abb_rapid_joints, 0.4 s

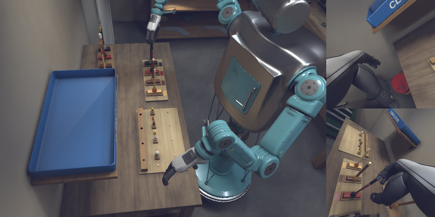R joints 52 113 -77 99 147 -45 -80, 291 -544 245, 3 2 -100, 80 60 3, 35, tips 15 22 124, 24 72 126, 6 72 125. L joints 43 17 -10 108 18 -106 15, 537 247 292, 0 0 -100, -100 0 0, 96, tips 15 12 123, 21 -106 124, 4 -106 125. Torso joints 395. Base. Camera 782 552 1104, -30 -56 -77, -90 43 4
T_ROB_R: MoveAbsJ [52.1,113.0,-77.2,98.8,146.8,-45.4,-79.9], vmax, fine, tool0;
T_ROB_R: g_MoveTo 34.8;
T_ROB_R: Set_thumb [14.9,22.0,124.0];
T_ROB_R: Set_index [23.9,71.8,125.5];
T_ROB_R: Set_middle [6.1,71.8,125.3];
T_ROB_L: MoveAbsJ [42.6,17.0,-10.1,107.5,17.7,-105.8,14.8], vmax, fine, tool0;
T_ROB_L: g_MoveTo 96.0;
T_ROB_L: Set_thumb [15.2,12.0,123.1];
T_ROB_L: Set_index [21.2,-105.7,124.2];
T_ROB_L: Set_middle [4.1,-106.2,125.3];
Set_torso [395.2];
Set_base [0.0,0.0,0.0];

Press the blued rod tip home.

T_ROB_R: MoveAbsJ [54.0,112.0,-80.0,98.2,146.3,-44.8,-80.6], vmax, fine, tool0;
T_ROB_R: g_MoveTo 34.6;
T_ROB_R: Set_thumb [15.1,22.1,124.0];
T_ROB_R: Set_index [24.1,72.2,125.6];
T_ROB_R: Set_middle [6.2,72.3,125.5];
T_ROB_L: MoveAbsJ [42.6,17.0,-10.2,107.4,17.6,-105.6,14.8], vmax, fine, tool0;
Set_torso [396.1];
Set_base [-0.1,-0.1,0.0];
